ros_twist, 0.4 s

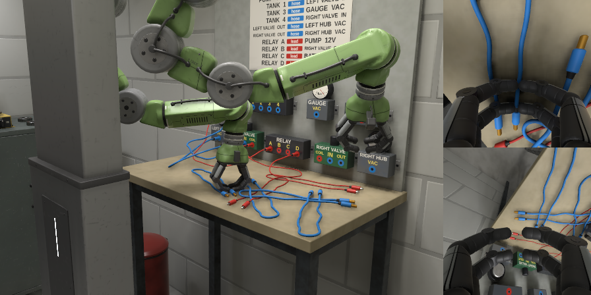R 407 -417 178, 33 24 -91, -58 82 0, 13, tips 18 -15 130, 18 14 130, -18 15 130, -18 -14 130. L 329 -46 -3, -8 4 -100, 89 -45 -9, 0, tips 19 9 130, 18 -6 130, -18 -9 129, -18 8 129. Base. Camera -517 -888 395, 68 70 -21, 72 -70 0

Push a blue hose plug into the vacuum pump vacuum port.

right_twist: {linear: {x: 0.000, y: 0.000, z: 0.000}, angular: {x: 0.00, y: 0.00, z: 0.00}}
right_gripper: {position: 0.014}
right_thumb: {thumb_x: 0.000, thumb_y: 0.000, thumb_z: 0.000}
right_index: {index_x: 0.000, index_y: 0.000, index_z: 0.000}
right_middle: {middle_x: 0.000, middle_y: 0.000, middle_z: 0.000}
right_ring: {ring_x: 0.000, ring_y: 0.000, ring_z: 0.000}
left_twist: {linear: {x: 0.001, y: 0.001, z: 0.008}, angular: {x: 0.00, y: 0.00, z: 0.00}}
left_gripper: {position: 0.000}
left_thumb: {thumb_x: 0.000, thumb_y: 0.000, thumb_z: 0.000}
left_index: {index_x: 0.000, index_y: 0.000, index_z: 0.000}
left_middle: {middle_x: 0.000, middle_y: 0.000, middle_z: 0.000}
left_ring: {ring_x: 0.000, ring_y: 0.002, ring_z: 0.003}
cmd_vel: {linear: {x: 0.000, y: 0.000}, angular: {z: 0.000}}
